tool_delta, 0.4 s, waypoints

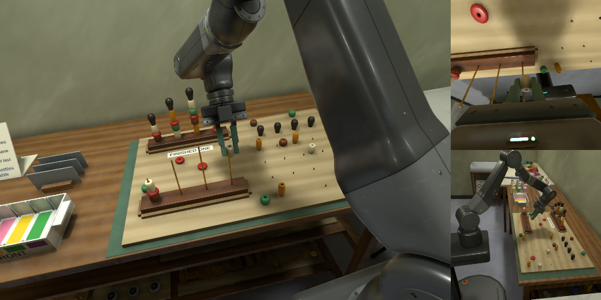R -24 394 503, 10 86 -49, 98 0 18, 22. Base. Camera 533, -6 61 79, 100 9 0

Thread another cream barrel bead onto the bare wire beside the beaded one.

R455352463500500500496 B500500500
